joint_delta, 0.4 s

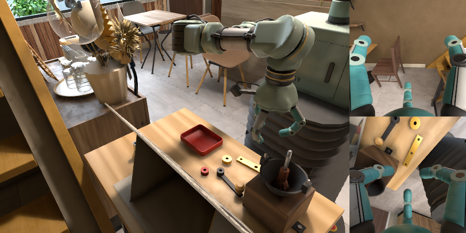R joints 101 5 -80 107 -117 120 56, 363 59 149, 0 0 -100, -99 -13 0, 52, tips 0 -37 139, 28 16 133, -28 16 133. L joints -17 71 72 135 -141 82 -55, 399 509 381, 99 14 -7, 15 -89 44, 142, tips 0 82 147, 71 -41 147, -71 -41 147. Torso joints 244. Base. Camera 802 324 540, -43 -70 -57, -82 56 -7

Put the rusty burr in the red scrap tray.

R594411491272543533391497t500504496i501500500m500500500 L500500499499500499500500 B500500500
